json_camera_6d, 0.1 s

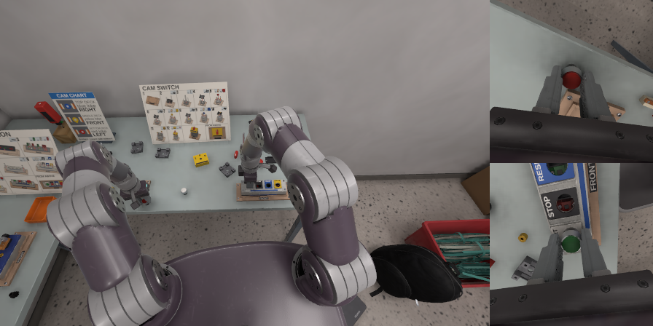R 20 84 918, 0 56 83, 3 83 -56, 27. L -439 164 929, -1 56 83, -96 21 -15, 27. Base. Camera 891, 0 -57 -82
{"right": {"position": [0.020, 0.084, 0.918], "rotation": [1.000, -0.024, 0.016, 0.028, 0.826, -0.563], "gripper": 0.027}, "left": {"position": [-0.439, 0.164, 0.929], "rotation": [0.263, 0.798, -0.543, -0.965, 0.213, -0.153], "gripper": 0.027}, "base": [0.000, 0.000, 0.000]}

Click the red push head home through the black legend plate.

{"right": {"position": [0.020, 0.087, 0.923], "rotation": [1.000, -0.023, 0.016, 0.028, 0.827, -0.562], "gripper": 0.000}, "left": {"position": [-0.439, 0.164, 0.929], "rotation": [0.262, 0.798, -0.543, -0.965, 0.213, -0.153], "gripper": 0.000}, "base": [0.000, 0.000, 0.000]}
